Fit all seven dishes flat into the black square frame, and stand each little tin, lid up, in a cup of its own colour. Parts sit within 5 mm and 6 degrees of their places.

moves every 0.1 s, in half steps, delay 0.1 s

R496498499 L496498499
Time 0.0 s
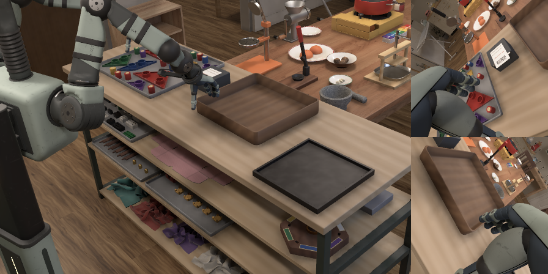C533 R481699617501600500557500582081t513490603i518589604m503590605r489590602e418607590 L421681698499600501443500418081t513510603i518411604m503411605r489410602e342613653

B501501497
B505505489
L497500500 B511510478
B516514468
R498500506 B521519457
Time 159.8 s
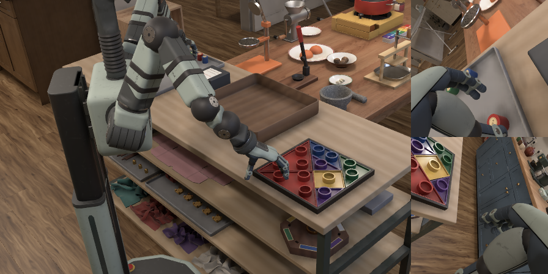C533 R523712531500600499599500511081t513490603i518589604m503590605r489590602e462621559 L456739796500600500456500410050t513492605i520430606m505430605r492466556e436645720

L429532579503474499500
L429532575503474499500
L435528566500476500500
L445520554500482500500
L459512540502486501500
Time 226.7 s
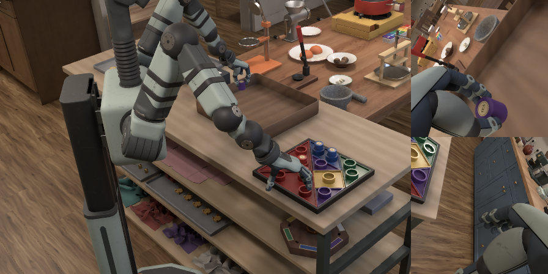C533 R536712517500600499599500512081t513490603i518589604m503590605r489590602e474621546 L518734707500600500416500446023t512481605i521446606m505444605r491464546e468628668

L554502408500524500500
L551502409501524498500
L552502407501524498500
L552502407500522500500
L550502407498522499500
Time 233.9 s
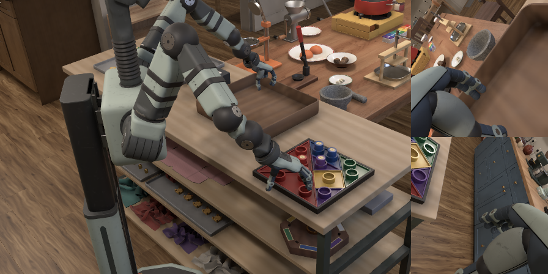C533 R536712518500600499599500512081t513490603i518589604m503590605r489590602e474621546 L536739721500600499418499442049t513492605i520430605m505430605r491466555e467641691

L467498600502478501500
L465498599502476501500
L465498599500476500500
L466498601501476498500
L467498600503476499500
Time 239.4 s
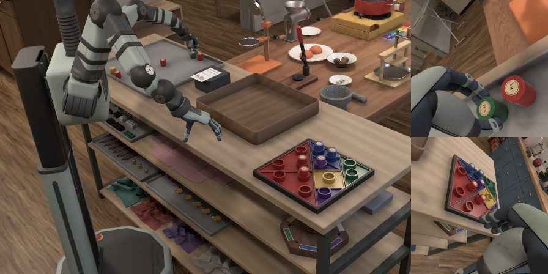C533 R480712583500600499599500512081t513490603i518589604m503590605r489590602e418621611 L462755847500600501455500411026t513482605i520443605m505443605r491466555e411673775

Lt500499500i500501500m500501500
L499496497t500494499i500502499m500502499
L499490497t501488497i499504499m500504498r500500498
L498482499t501484496i499506498m500506497
L497468496t501486496r500500497
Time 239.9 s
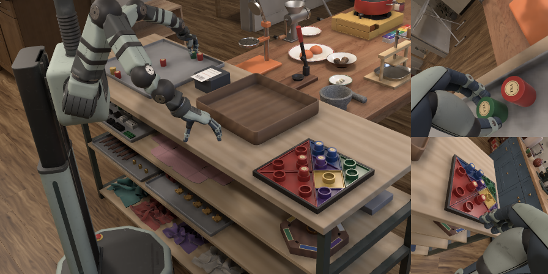C533 R480712583500600499599500512081t513490603i518589604m503590605r489590602e418621611 L462754847499600501455500411024t513480604i520443605m505444605r491466554e411672775

L498456495t501486497i499508498m499508498
L500440491501502498500r500500498
L504428482500504500500r500500498
L516432452500510500500
L529446423500516500500t501485496r500499498
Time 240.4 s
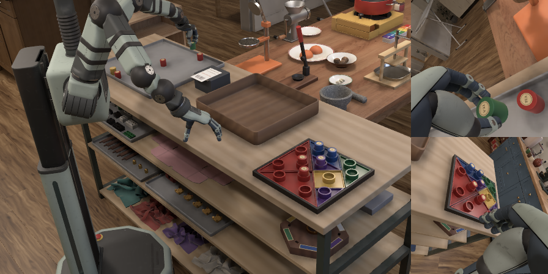C533 R480712583500600499599500512081t513490603i518589604m503590605r489590602e418621611 L464738843500600501451501413023t513480605i520444605m504444606r491466551e408659772

L536464404500518500500
L539480397499518502500r500499498
L540490395499520502500
L541492398500522500500
L541490398498522499500m501507497r500499498
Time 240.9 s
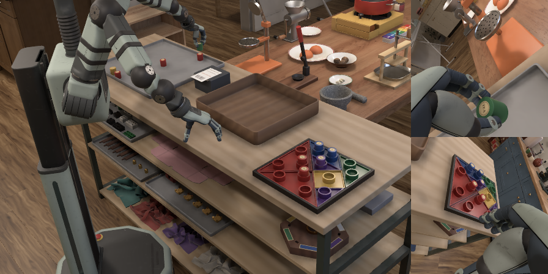C533 R480712583500600499599500512081t513490603i518589604m503590605r489590602e418621611 L474733816500600501436501423023t513480604i520444605m504444606r491465548e409645762

L539490397498520499500
L540492395500520500500
L540494395500520500500
L539494397500520500500
L539496397500522500500
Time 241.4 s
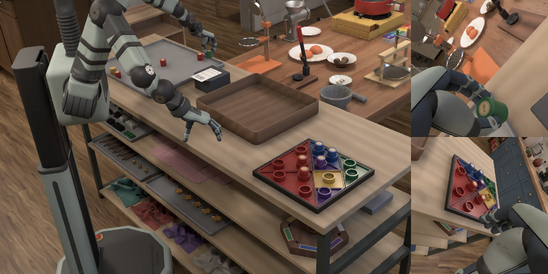C533 R480712583500600499599500512081t513490603i518589604m503590605r489590602e418621611 L487732785500600501421501438023t513480604i520444605m506444605r491464547e414639752

L537496396498522499500
L537496396498520499500
L538496398500520500500
L539498397500520500500
L539500397500520500500
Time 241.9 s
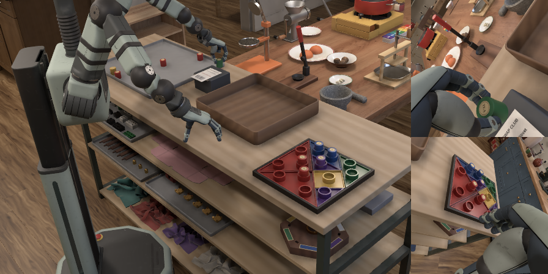C533 R480712583500600499599500512081t513490603i518589604m503590605r489590602e418621611 L497731759500600501412500453023t513480604i520444605m506444605r491464547e420637740

L539500397500520500500
L540500399498520499500
L540500399498522499500
L538500398500522500500
L538502398500520500500
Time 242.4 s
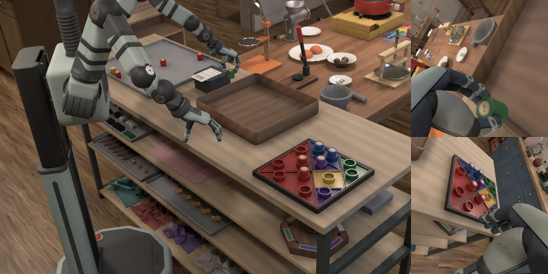C533 R480712583500600499599500512081t513490603i518589604m503590605r489590602e418621611 L508732731500600500404500472023t513480604i520444605m506444605r491464547e428640727

L538502398500520500500
L538504398500520500500
L540504399499520497500
L539506401499520497500
L538506398500520500500
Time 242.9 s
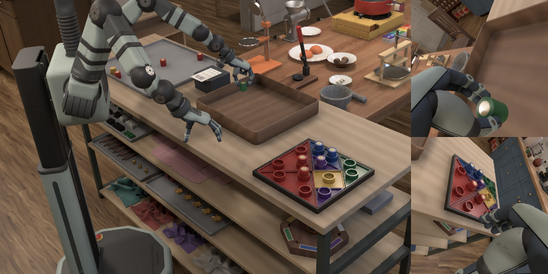C533 R480712583500600499599500512081t513490603i518589604m503590605r489590602e418621611 L520734700500600500400500492023t513480604i520444605m506444605r491464547e435647713

L537506400500520500500
L534506412498518499500
L529508427498516499500
L523506444501512498500
L515506460501508498500
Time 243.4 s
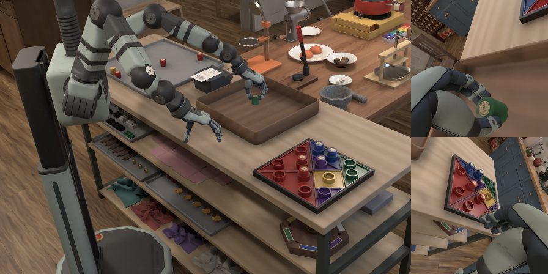C533 R480712582500600499599500512081t513490603i518589604m503590605r489590602e418621611 L528736680500600501400500506023t513480604i520444605m506444605r491464547e440658701

L504502482
L497500496498502499500
L496498503
hold
hold
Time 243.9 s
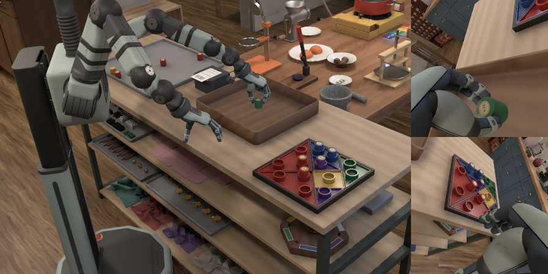C533 R480712583500600499599500512081t513490603i518589604m503590605r489590602e417621611 L529737677500600500400500508023t513480604i520444605m506444605r491464547e440660700

B503496500
B507489500
B512481500
B518473500
L503500495502500501500 B523466500
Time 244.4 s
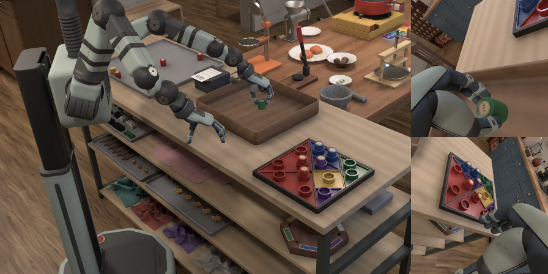C533 R485712576500600499599500512081t513490603i518589604m503590605r489590602e424621604 L534737671500600500400500508023t513480604i520444605m506444605r491464547e446661693

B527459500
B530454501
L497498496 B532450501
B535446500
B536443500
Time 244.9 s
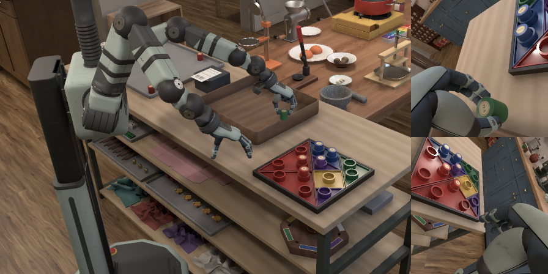C533 R505712553500600499599500512081t513490603i518589604m503590605r489590602e443621581 L554737648500600500400500508023t513480604i520444605m506444605r491464547e466661669

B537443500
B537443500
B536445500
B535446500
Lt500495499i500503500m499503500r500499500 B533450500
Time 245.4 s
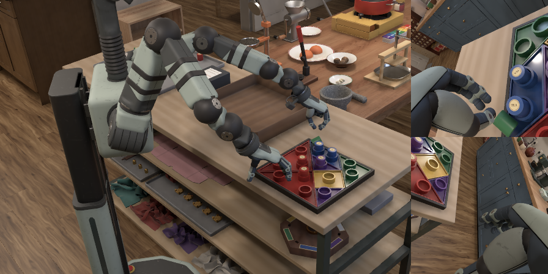C533 R531713521500600499599500512081t513490603i518589604m503590605r489590602e467621553 L581737616500600501400500508002t514466601i519451603m505451603r491464547e489661641

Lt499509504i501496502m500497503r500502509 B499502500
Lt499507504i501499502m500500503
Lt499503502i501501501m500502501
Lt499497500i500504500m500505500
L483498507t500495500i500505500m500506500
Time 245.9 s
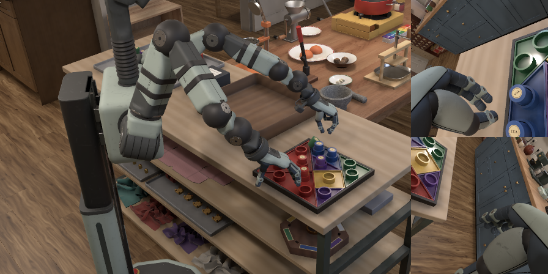C533 R522708532503600497599498512081t513490603i518589604m503590605r489590602e462619557 L573733627502600498400503507005t512470604i520452605m505453605r491466555e488656645

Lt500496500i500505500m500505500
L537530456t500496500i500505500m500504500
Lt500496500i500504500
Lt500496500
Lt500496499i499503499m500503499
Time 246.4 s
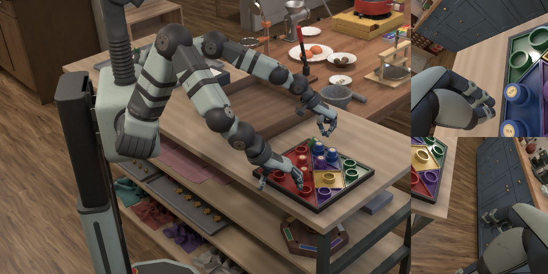C533 R529713524500600499599500512081t513490603i518589604m503590605r489590602e466621553 L579737619500600501400500508000t513465605i520457606m505457606r491466556e489660642

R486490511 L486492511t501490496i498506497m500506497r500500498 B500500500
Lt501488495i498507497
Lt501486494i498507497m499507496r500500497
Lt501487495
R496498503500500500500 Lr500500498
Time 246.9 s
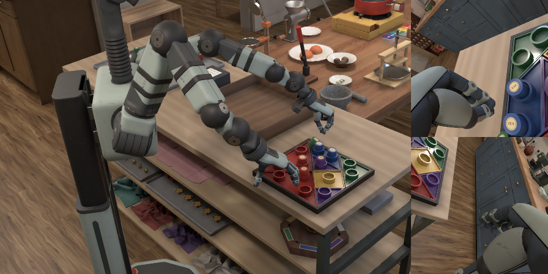C533 R530713523500600500599500512081t513490603i518589604m503590605r489590602e467621552 L579738618499600501400499508000t513463604i520459605m506459605r491466553e489661641

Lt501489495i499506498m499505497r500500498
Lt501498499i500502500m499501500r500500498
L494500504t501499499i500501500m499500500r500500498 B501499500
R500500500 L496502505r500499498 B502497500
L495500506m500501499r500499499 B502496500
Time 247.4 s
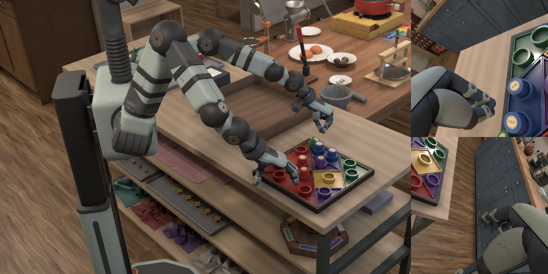C533 R529713523500600499599500512081t513490603i518589604m503590605r489590602e467621552 L578737619500600500400500508000t513465604i520458605m504458605r491466550e490660641

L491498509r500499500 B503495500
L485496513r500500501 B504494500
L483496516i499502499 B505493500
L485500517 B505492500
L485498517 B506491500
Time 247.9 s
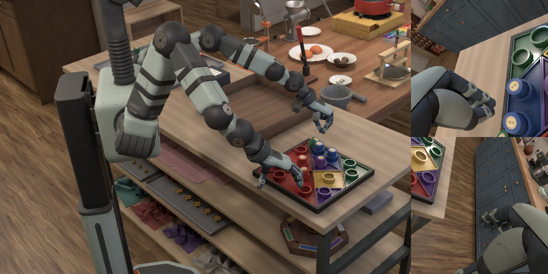C533 R532713520500600499599500512081t513490603i518589604m503590605r489590602e470621549 L578737619500600500400500508000t513465604i520458605m505459605r491465550e491657640

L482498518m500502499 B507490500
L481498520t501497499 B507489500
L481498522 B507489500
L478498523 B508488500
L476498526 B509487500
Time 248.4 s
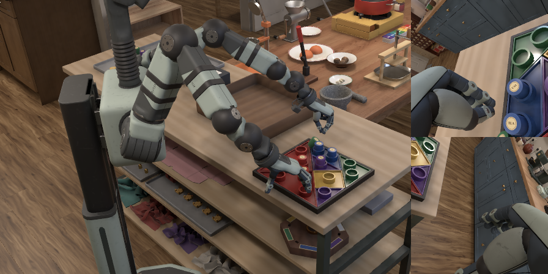C533 R537713514500600499599500512081t513490603i518589604m503590605r489590602e475621543 L578737619500600500400500508000t513465604i520458605m505459605r491465550e494652639

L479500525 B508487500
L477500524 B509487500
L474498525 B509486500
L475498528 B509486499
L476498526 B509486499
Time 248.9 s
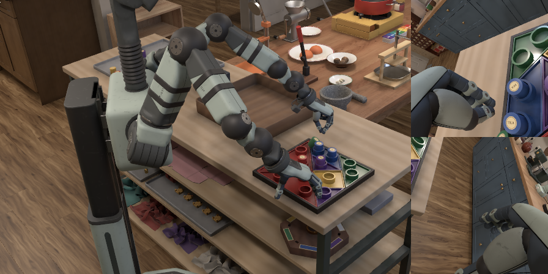C533 R543713507500600499599500512081t513490603i518589604m503590605r489590602e480621536 L578737619500600501400500508000t513465604i520458605m505459605r491465550e497647637

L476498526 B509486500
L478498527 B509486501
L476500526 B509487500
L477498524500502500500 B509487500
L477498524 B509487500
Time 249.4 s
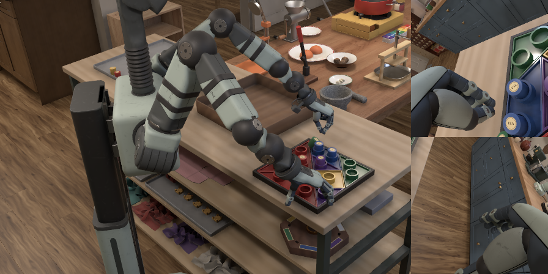C533 R549713501500600499599500512081t513490603i518589604m503590605r489590602e486621530 L578737619500600500400500509000t513465604i520458605m505459605r491465550e500643635

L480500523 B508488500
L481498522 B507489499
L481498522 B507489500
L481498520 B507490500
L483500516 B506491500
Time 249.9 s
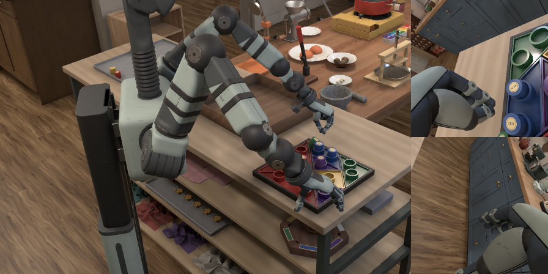C533 R553713495500600499599500512081t513490603i518589604m503590605r489590602e491621524 L578737619500600501400500509000t513465604i520458605m505459605r491465550e502640633

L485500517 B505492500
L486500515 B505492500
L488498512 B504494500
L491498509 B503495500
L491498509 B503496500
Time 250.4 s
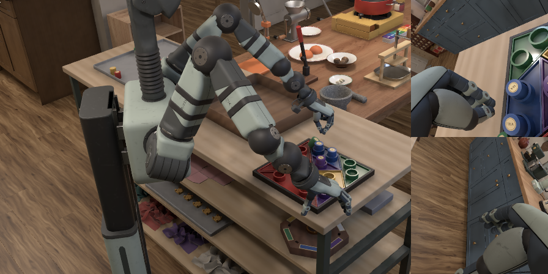C533 R556713492500600499599500512081t513490603i518589604m503590605r489590602e494621521 L578737619500600501400500509000t513465604i520458605m505459605r491465550e504639632

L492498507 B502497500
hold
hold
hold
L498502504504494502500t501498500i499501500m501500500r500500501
